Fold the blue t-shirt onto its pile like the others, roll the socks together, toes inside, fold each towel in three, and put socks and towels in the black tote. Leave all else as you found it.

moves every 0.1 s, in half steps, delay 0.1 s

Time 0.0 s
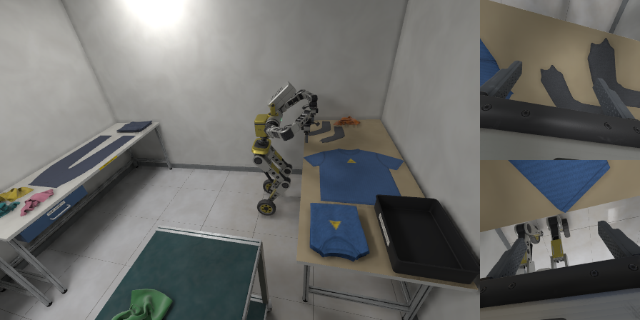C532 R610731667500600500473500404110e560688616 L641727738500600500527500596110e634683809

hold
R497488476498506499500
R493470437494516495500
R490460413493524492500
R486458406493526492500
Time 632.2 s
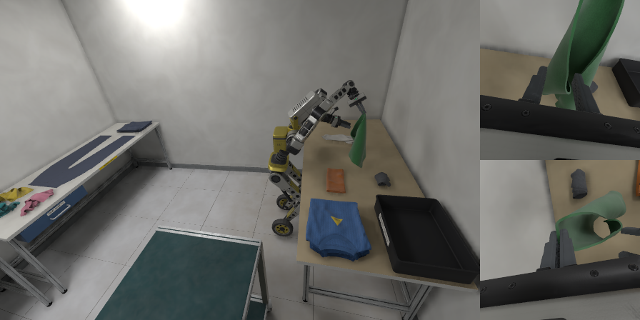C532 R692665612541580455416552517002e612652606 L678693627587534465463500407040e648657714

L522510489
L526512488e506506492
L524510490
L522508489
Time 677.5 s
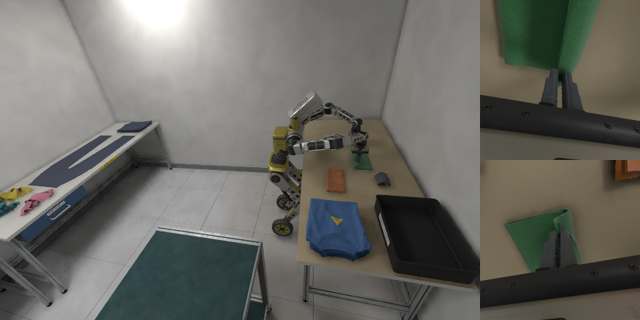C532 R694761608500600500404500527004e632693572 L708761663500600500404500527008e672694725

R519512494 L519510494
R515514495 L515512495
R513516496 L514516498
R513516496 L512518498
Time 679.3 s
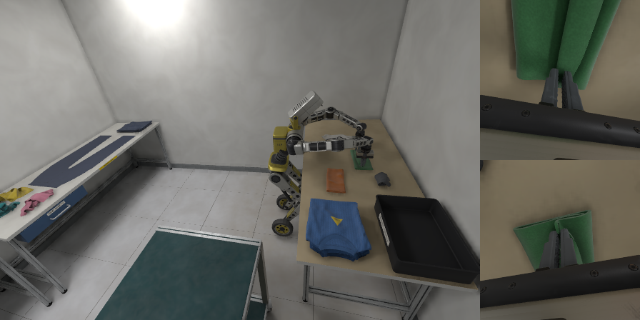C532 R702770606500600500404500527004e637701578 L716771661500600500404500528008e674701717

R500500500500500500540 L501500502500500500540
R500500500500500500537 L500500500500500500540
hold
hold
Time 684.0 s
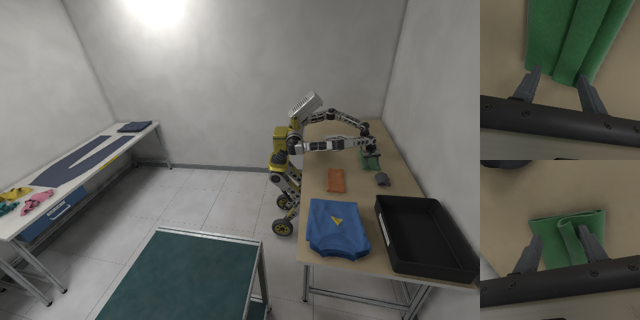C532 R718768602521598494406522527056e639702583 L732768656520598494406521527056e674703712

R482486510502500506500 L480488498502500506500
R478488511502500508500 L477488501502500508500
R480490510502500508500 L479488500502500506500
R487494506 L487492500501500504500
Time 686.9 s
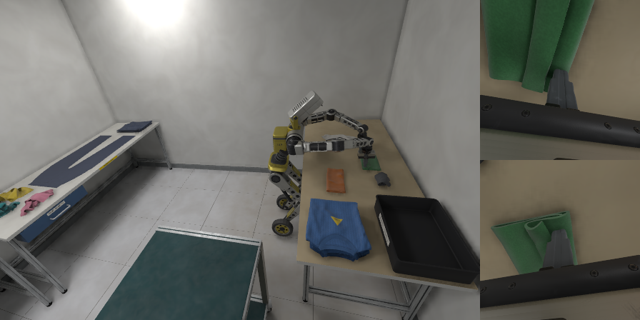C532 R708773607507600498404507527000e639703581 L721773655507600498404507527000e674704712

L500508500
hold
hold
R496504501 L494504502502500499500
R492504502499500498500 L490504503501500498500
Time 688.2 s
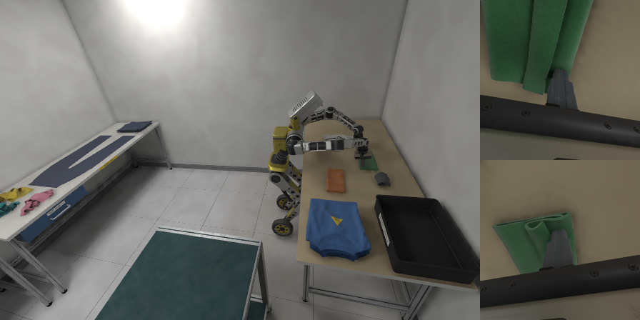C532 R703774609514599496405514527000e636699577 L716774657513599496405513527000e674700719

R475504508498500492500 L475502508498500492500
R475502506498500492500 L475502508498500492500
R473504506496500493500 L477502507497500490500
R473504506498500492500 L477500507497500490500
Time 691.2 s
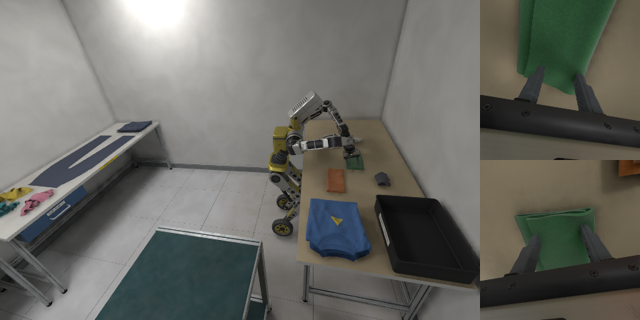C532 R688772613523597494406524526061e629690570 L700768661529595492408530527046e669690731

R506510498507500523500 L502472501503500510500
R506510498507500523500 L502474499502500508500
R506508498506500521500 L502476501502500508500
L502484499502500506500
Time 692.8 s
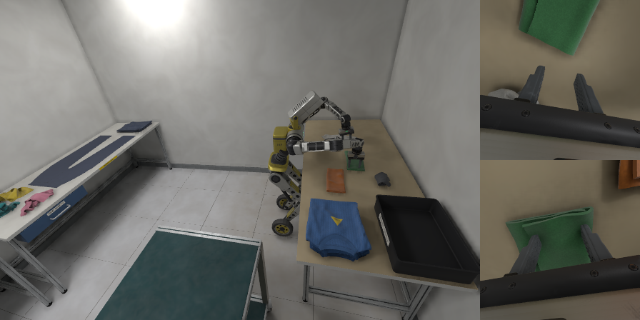C532 R688774609500600500404500527062e632696571 L697754673515599496402515510046e664685741

R489504466 L489494545499480504500
R488504460 L487496548499478504500
R487504458 L487496548499478504500
R487504458 L486496548499478504500
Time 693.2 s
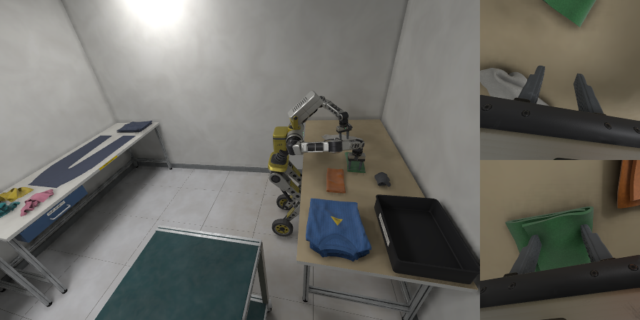C532 R686774603500600500404500527062e629696566 L694751682513599497401512496046e660685750

R487504458 L487496548499478504500
R487504458 L487496548499478504500e474500537
R487504458 L488496550499480504500
R485504459 L488494550499480504500
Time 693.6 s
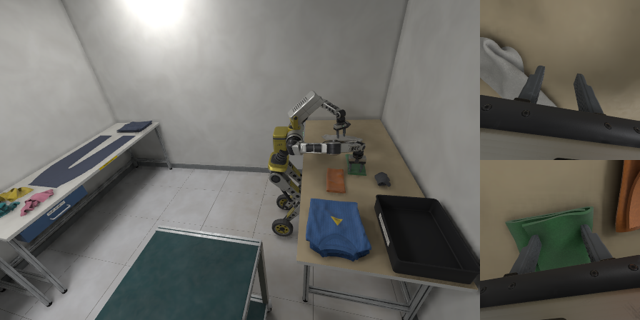C532 R684774595500600500404500527062e624696561 L691751693510599498403509479046e655686759

R485504459 L487496548499478504500
R488504460 L487496548499478504500
R488504460 L487496548499478504500
R485504459 L487494548501478504500
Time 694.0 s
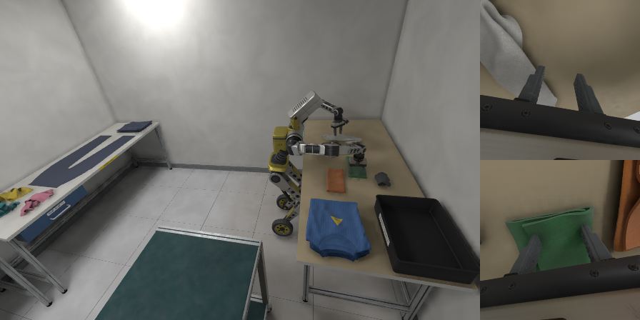C532 R681774587500600500404500527062e620696556 L688749703507600498407506464046e649689767

R485504459e478496482 L486496548501478504500e475532533
R487504456 L485504546501478504500
R486502454 L485514546499478504500
R485504450 L484514545501478502500
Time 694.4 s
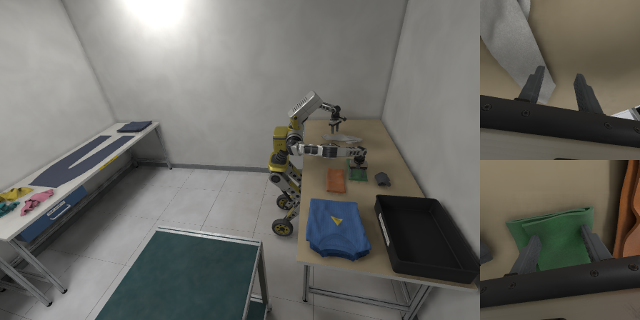C532 R679774578500600500404500527062e615696552 L685749714505600499414503449046e643695775

R483504451 L482514545501478502500
R483504453 L482516545501480502500
R486504454 L484518545501480504500
R485504452 L484516545501478504500
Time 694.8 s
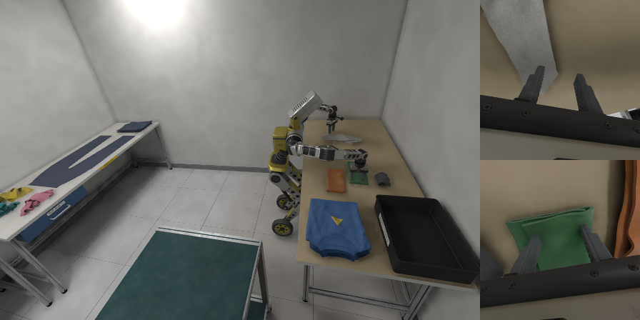C532 R676774569500600500404500527062e610697548 L681752724503600499423502436046e635703781

R483504453e471516480 L484514545501478502500
R483504453e473518481 L482514545501478502500
R483504451 L482516543501478502500
R485504452 L484516545501478502500
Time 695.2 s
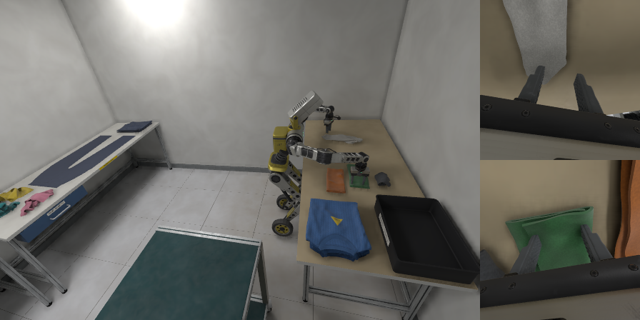C532 R673774559500600500404500527062e605700545 L678756733502600499435501424046e628710785

R486504454 L484516543501480504500
R488504466 L489514531501486502500
R491504478 L495514516501492502500
R495504485 L497514511502494499500
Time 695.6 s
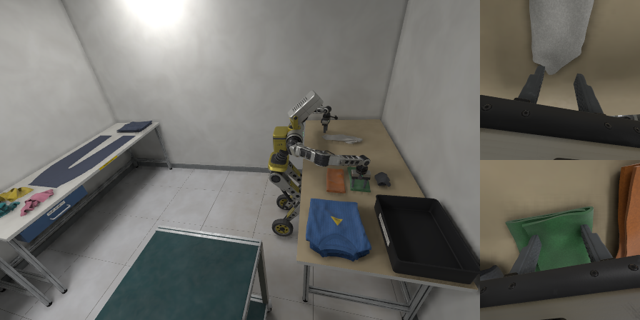C532 R670774551500600500404500527062e601701542 L674759742500600499446500416046e620717788

R497504484 L497514509502494499500
R495502485 L495512510500494500500
R495504485 L495514510500494500500
R495504485 L497514509500494500500
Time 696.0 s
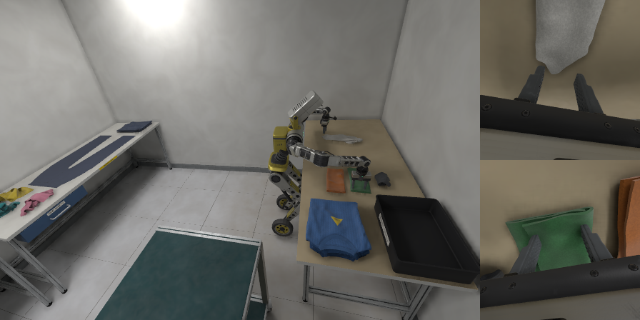C532 R670774548500600500404500527062e600701542 L674762744500600500450500413046e618719788

R495504485 L497512509
L498508507500498500500
L501502502500498500500
hold
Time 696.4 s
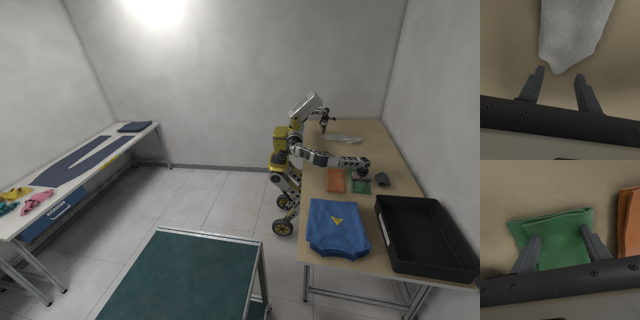C532 R669774546500600500404500527062e599701541 L673764746500600500453500412046e616721789

hold
R498498499 L500510500500504500500
R498494499 L498520501500510500500
R499492498 L496526501500512500500
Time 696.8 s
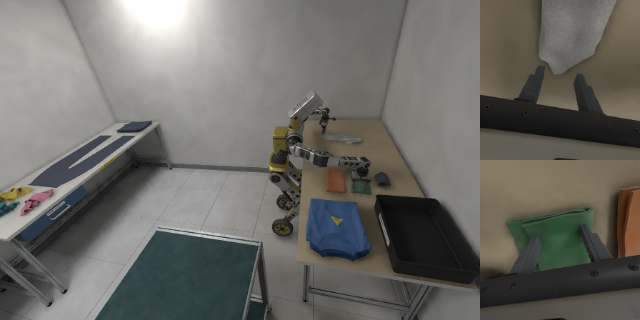C532 R669773546500600500404500527062e599701541 L673765746500600500452500412046e616721789

R500490500 L498526501500512500500
R500488500 L501524502500510500500
R501486502 L501524502500510500500
R501484504 L498520501e500492500
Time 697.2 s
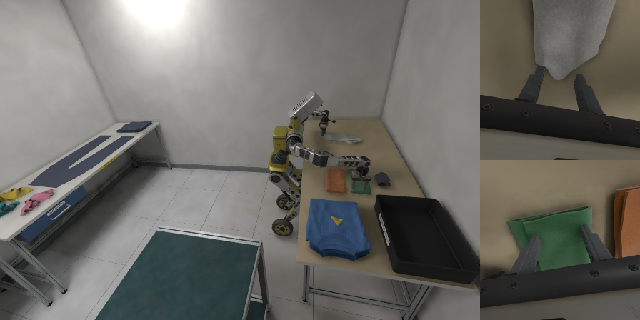C532 R669771546500600500404500527062e598701541 L673771746500600500445500416046e615722789

R500482506 L498514501e500490500
R498480507 L500510500
R498478507 L500510500
R498480507 L500512500
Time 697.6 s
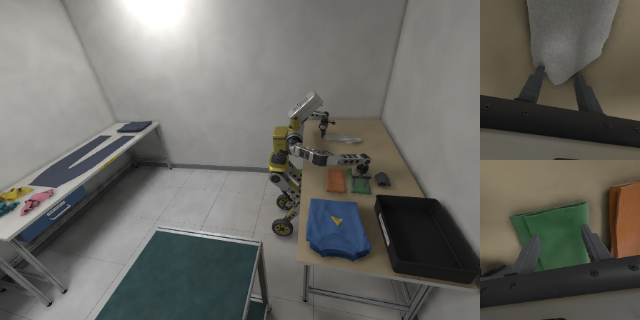C532 R669768547500600500404500527062e598699541 L672774746500600500443500418046e614720789

R498480507 L500512500
R498480507 L500512500
R498480507 L498510501
R499488504 L498508501
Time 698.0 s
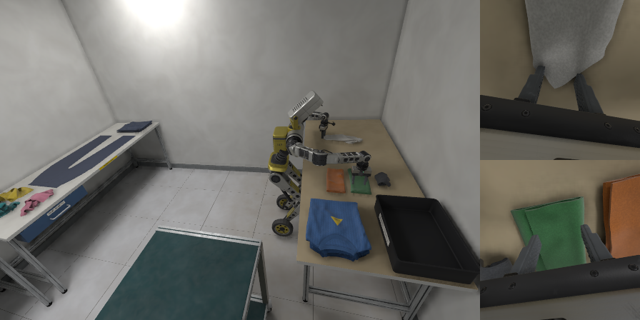C532 R668763548500600500404500527062e597698541 L672776746500600500443500418046e614720789

hold
hold
L498508501501500502490
L498508501501500502490
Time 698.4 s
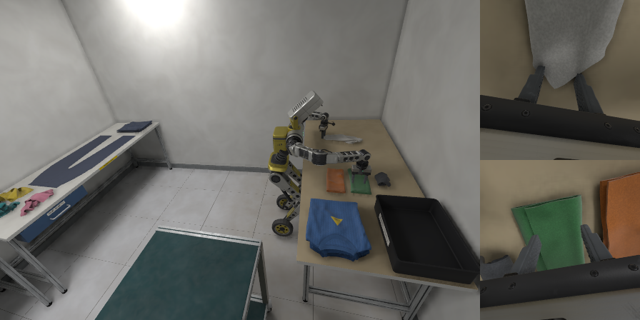C532 R668762549500600500404500527062e597697541 L672776746501600500443500418046e614720789

L498508501501500502490
L498508501499500502490
L498508501499500502490
L498508501500500500490
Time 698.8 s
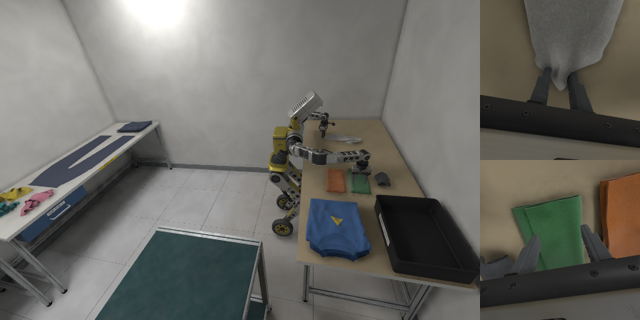C532 R668762549500600500404500527062e597697541 L672776746500600500443500418027e614720789

L498508501500500500491
L498508501501500502491
hold
hold
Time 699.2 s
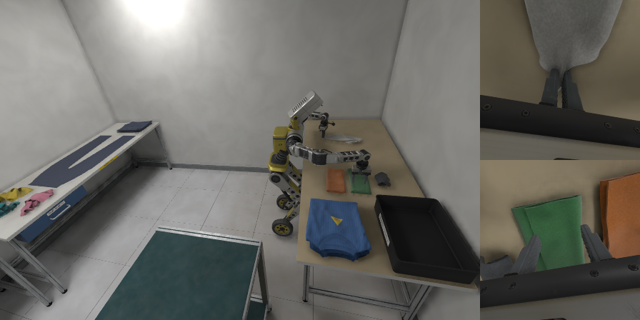C532 R668762549500600500404500527062e597697541 L672776746501600500443501418008e614720789

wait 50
L500498500498498501500
L501488498498498499500
L503482497499498496500
L503478497499498496495
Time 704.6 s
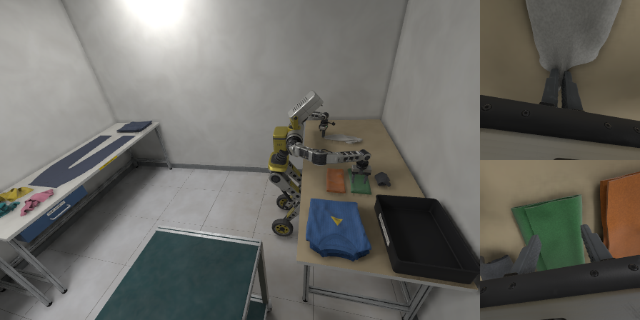C532 R668762549500600500404500527062e597697541 L673775746501600499443500418007e614721789

L505476496499496498500
L505478494499496498500
L505478494499498496500
L505474494499498496500
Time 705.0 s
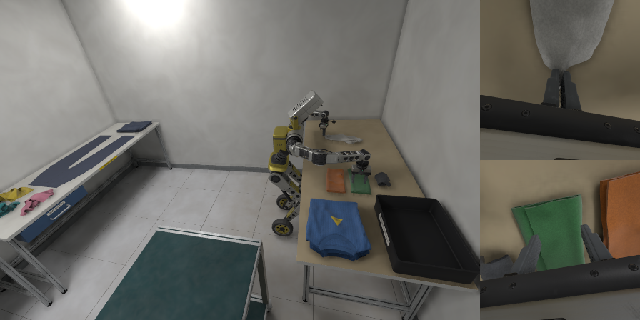C532 R668762549500600500404500527062e597697541 L673770745503600499445501416005e614720789

L510466491498494494500
L516456485496490495500
L519450481496490493500
L519448481496488493500
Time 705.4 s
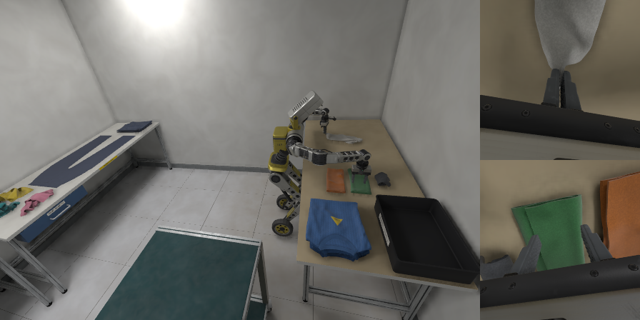C532 R668762549500600500404500527062e597697541 L675763743507600497449501414005e616719789

L519450481496488493500
L521450481496488493500
L519450481496488493500
L519450481496488493500
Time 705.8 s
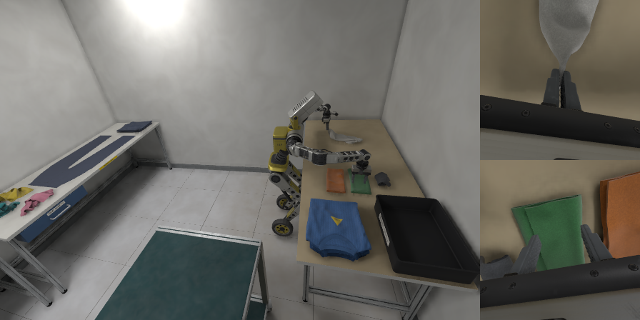C532 R668762549500600500404500527062e597697541 L680752739513599495456501410004e621716788

L519450480494490494500
L521450479494488494500
L520448477492484494500
L519446473490480495500
